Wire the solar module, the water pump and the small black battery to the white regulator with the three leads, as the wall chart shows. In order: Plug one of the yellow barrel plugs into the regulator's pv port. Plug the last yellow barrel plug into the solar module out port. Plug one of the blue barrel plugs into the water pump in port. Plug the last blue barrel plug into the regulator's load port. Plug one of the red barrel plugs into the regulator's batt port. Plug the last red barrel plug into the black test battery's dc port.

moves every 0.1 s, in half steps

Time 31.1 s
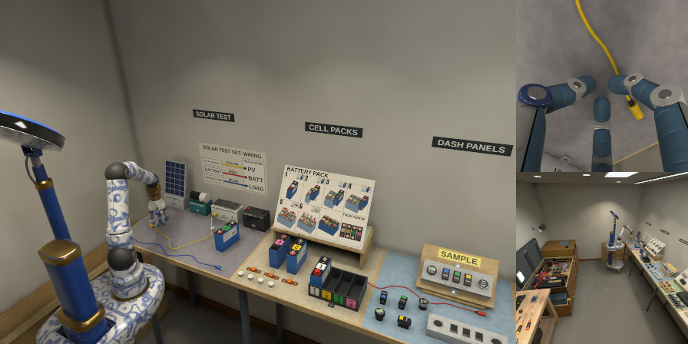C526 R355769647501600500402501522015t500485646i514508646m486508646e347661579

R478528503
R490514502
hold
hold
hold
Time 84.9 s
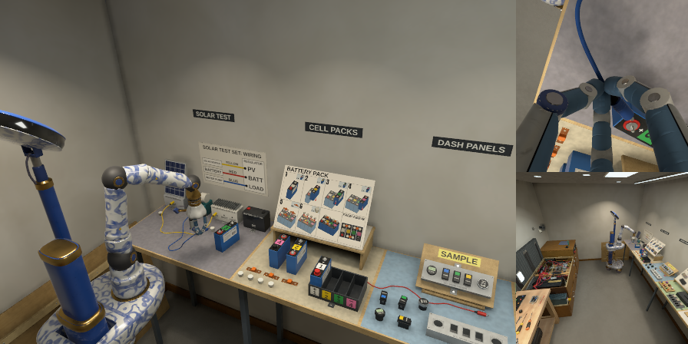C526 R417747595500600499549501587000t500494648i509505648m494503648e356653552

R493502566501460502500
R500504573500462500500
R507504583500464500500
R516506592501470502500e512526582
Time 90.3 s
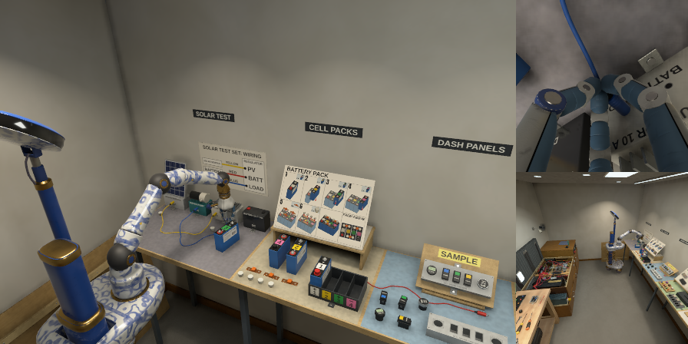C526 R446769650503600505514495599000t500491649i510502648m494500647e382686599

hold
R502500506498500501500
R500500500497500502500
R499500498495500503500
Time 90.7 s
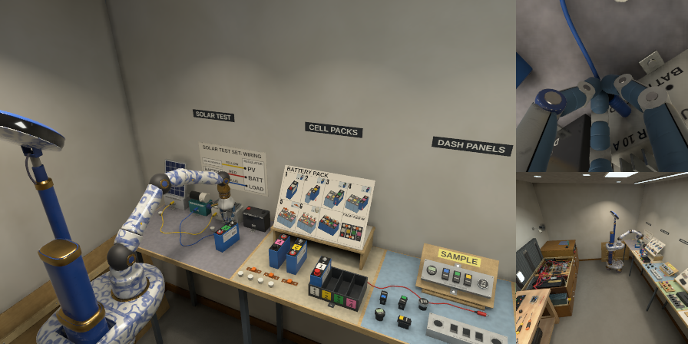C526 R445769649502600503514497599000t500492649i510502648m494501647e382686599

R498500497495500503500
R498500497
hold
R500500500
hold
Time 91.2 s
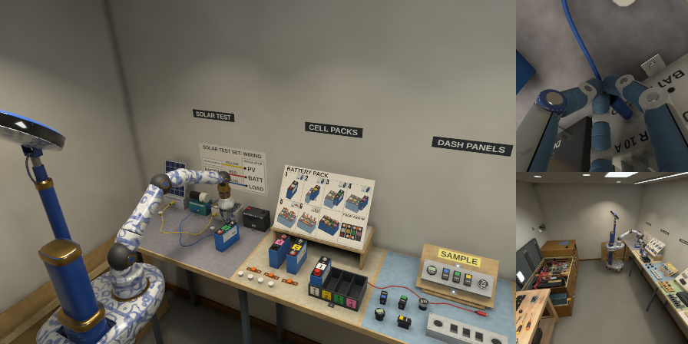C526 R445769648500600501514499599000t500493648i510504648m494502647e382687600

R500500500
R499500498497500500500
hold
R499500498498500501500
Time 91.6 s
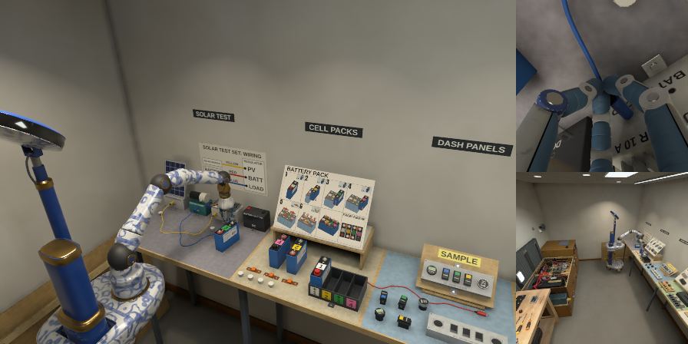C526 R445769648501600500514500599000t500493648i510504648m494502647e382687600

hold
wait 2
Rt500511494i486493492m512494493
Rt500503496i493497495m504498496
Rt500494498i501502497m495503498
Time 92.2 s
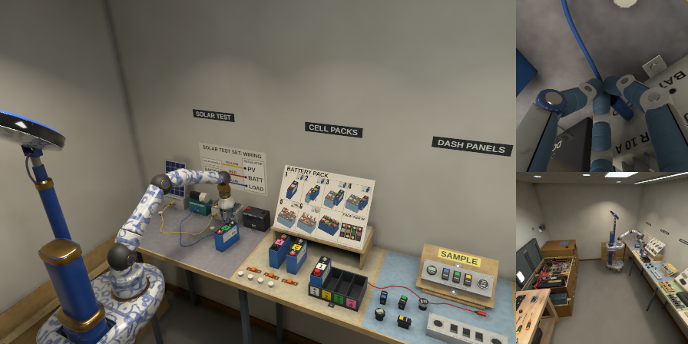C526 R445769648500600500514500599001t500493647i510505648m494503647e383687600

Rt500491499i504503498m493505499
Rt500491500i503503499m493506500
Rt500492501i503502500m494504501
Rt500498500i501501500m498501500
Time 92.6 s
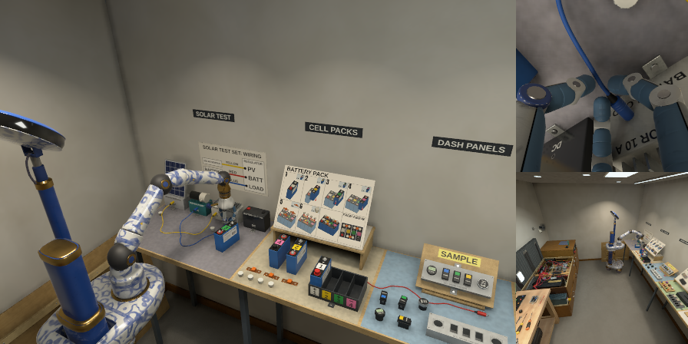C526 R445769648500600500514500599016t500483647i514508646m486508646e383687600

Rm499500500
Rt500502500
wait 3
R482480498500502500500e480486499
R465456493500506500500
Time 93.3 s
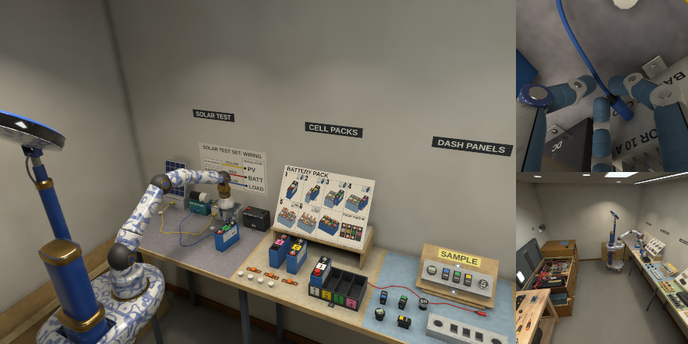C526 R444768648500600500514500599015t500485647i514508646m486508646e381686600

R462434473500514500500
R477424450500522500500
R502428430500528500500
R523436418498532501500
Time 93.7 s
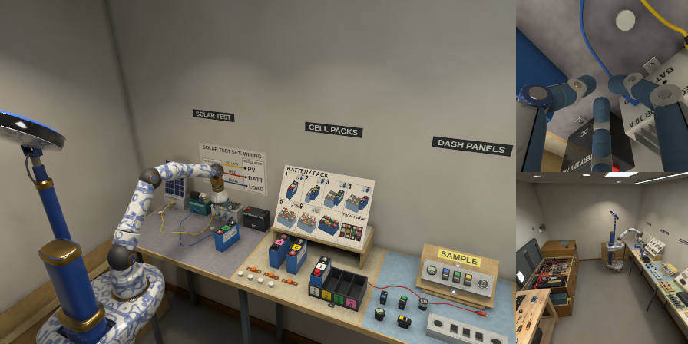C526 R439754639501600501528499596015t500485647i514508646m486508646e374675592

R537446410498532501500
R543450411498528501500
R540456418498520501500
R536464430498510501500
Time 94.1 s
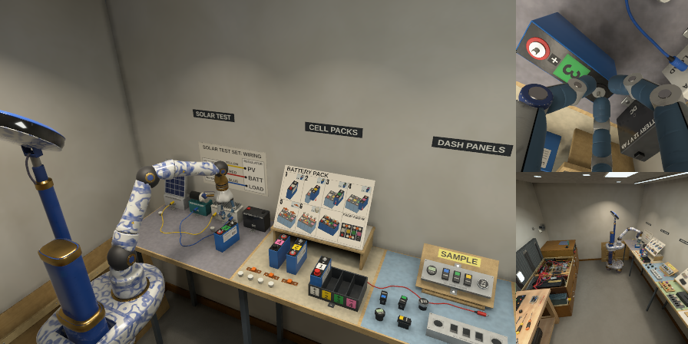C526 R447743621500600500546500589015t500485647i514508646m486508646e376670584

R522480458500504500500
R508492484
hold
R501500502497500500500
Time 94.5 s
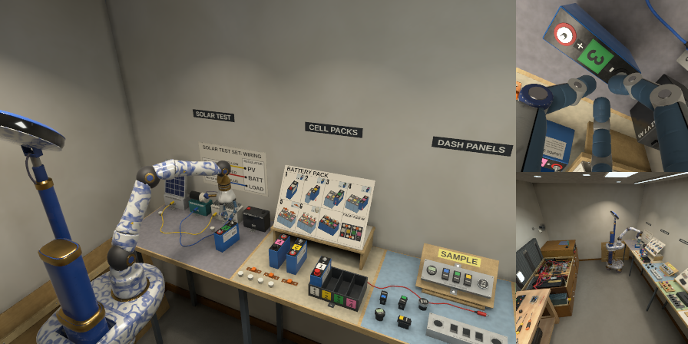C526 R450741615500600501548500588015t500485647i514508646m486508646e377669582

R500500500
hold
hold
B500498500
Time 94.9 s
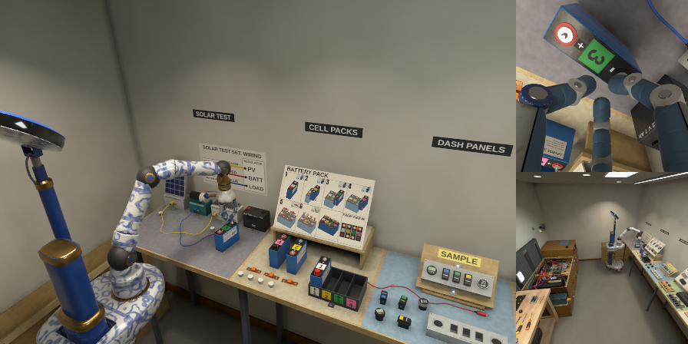C526 R450741615500600500548500588015t500485647i514508646m486508646e377669582

B500495500
B500491500
B500487500
R500500500 B500483500
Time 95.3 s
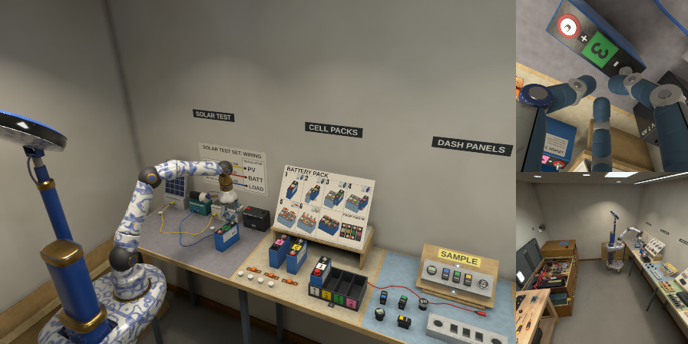C526 R453741614500600500548500588015t500485647i514508646m486508646e380669580

B500479500
B500475500
B500472500
B500468500
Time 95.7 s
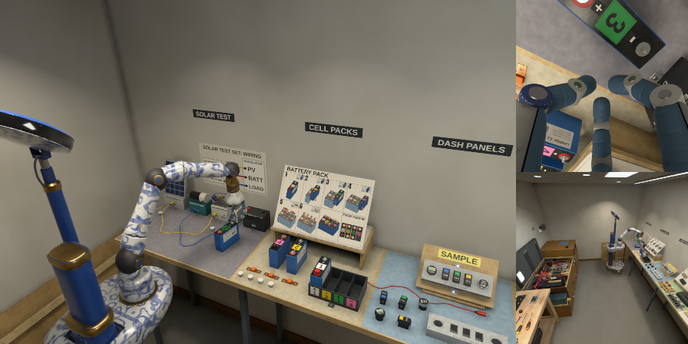C526 R461741609500600500548500588015t500485647i514508646m486508646e388669576

B500465500
B500462500
B500459500
B500455500
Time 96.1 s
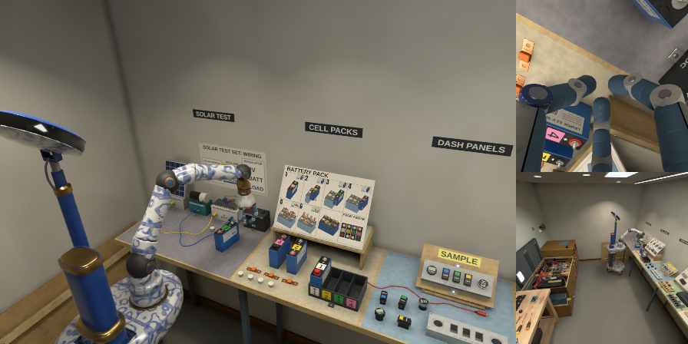C526 R475741602500600500548500588015t500485647i514508646m486508646e402669568

B500452500
B500450500
B500448500
B500446500
